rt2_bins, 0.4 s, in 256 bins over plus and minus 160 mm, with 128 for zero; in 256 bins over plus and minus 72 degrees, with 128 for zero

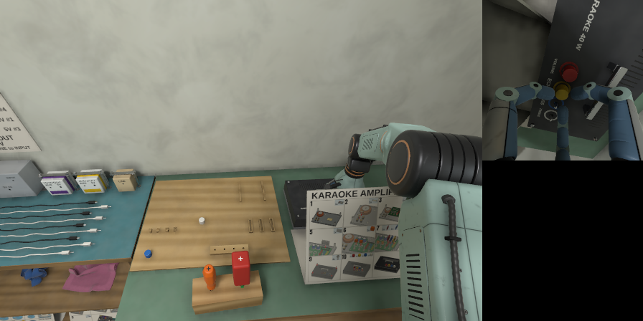R 587 -161 93, 0 0 -100, 99 -15 0, 28, tips 0 -22 133, 19 11 132, -19 11 132. Base. Camera 55 208 762, 75 -1 -66, -2 -100 0

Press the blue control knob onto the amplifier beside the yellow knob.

0 136 152 140 128 128 128 204 128 128 128 128 128 128 128 128 128 128 128 128
